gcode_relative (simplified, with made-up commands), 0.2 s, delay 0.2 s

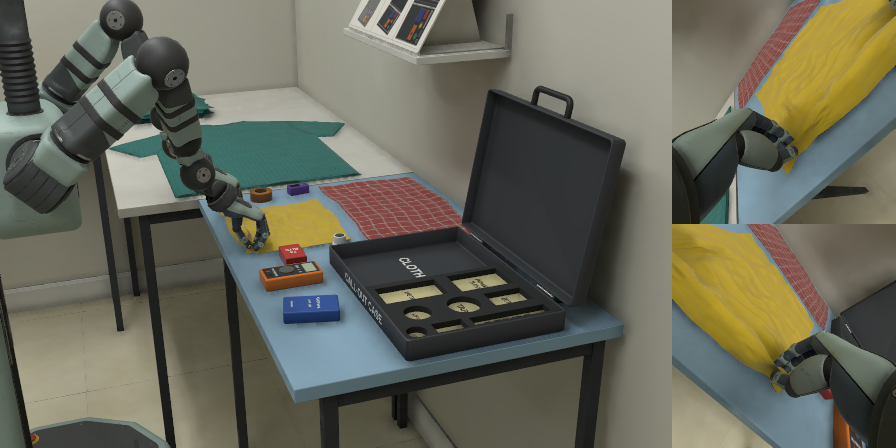R 463 -100 812, 2 0 -100, 100 -1 2, 1, tips 12 35 102, 18 48 105, 3 48 103, -10 45 102. L 457 108 813, 2 -1 -100, -100 1 -2, 0, tips 13 -35 103, 17 -47 105, 4 -47 104, -11 -44 102. Base. Camera 144 -1671 1484, 29 88 -37, 95 -32 -2

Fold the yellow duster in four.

T1 G91 G1 X0.5 Y-0.2 Z2.3 A0.0 B0.0 C0.0 S0.0
T2 G91 G1 X1.0 Y-0.2 Z3.1
T2 M100 (ring) 0.0 1.2 0.0
